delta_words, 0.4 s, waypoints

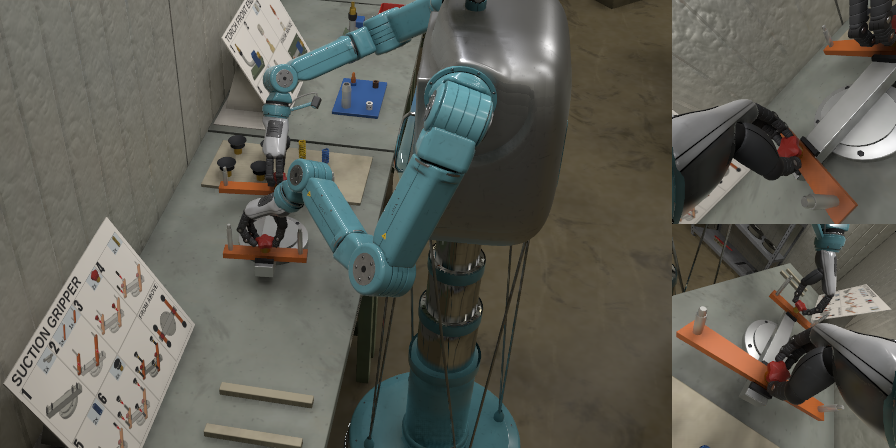R -120 1223 1689, 0 100 1, -18 1 -98, 30, tips 14 25 124, 25 70 125, 6 69 124. L -137 1225 1459, 0 100 0, 97 0 -25, 30, tips 15 -25 124, 24 -69 125, 5 -69 124. Base. Camera 2167, 1 63 78, 100 -1 0

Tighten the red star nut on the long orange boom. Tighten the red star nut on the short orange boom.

R left 1 down 1 near 2 tipnear 1 cw 48 close 15t505531489i497484496m500486496 L away 1 cw 49 close 15t503472490i498515496m501514495 B500500500
